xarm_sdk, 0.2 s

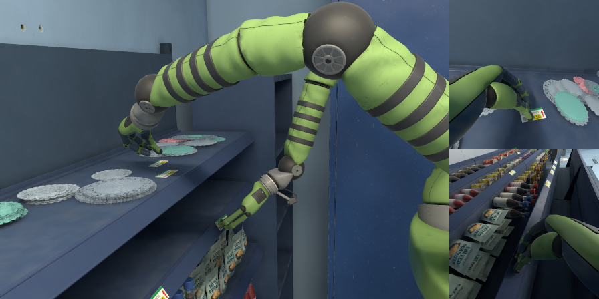R 674 -135 942, 80 -15 -58, 12 99 -9, 21, tips 15 24 147, 22 60 143, 6 60 143. L 806 49 1196, 0 -70 -71, -100 0 0, 12, tips 15 -27 146, 23 -55 144, 6 -55 144. Camera 333 903 1382, 30 -93 -20, -95 -30 -4
right.set_servo_cartesian([673.8, -135.4, 941.5, -171.2, 53.7, -179.9])
right.set_gripper_position(153)
right.move_thumb(14.9, 23.7, 146.8)
right.move_index(22.4, 59.7, 142.8)
right.move_middle(6.3, 60.0, 143.0)
left.set_servo_cartesian([806.0, 48.9, 1195.9, -179.7, -44.6, -90.2])
left.set_gripper_position(88)
left.move_thumb(15.1, -27.3, 146.4)
left.move_index(22.8, -54.6, 143.8)
left.move_middle(6.1, -54.5, 143.7)

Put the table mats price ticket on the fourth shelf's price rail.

right.set_servo_cartesian([676.6, -159.6, 940.7, -172.7, 54.0, -180.2])
right.set_gripper_position(162)
right.move_thumb(14.7, 23.5, 146.8)
right.move_index(23.2, 61.4, 143.6)
right.move_middle(6.2, 59.3, 143.1)
left.set_servo_cartesian([806.3, 48.5, 1195.6, -179.8, -44.6, -90.2])
left.set_gripper_position(90)
left.move_thumb(15.2, -26.7, 146.2)
left.move_index(22.8, -54.5, 143.9)
left.move_middle(6.1, -54.5, 143.8)
